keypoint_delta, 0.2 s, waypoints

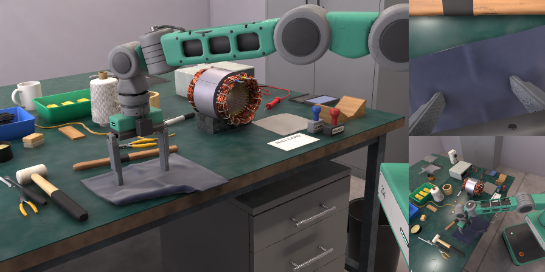R -163 419 958, 1 100 -1, 81 0 58, 108. Camera 1194, -1 33 94, 100 5 0

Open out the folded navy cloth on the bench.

R505505493499500498506498503
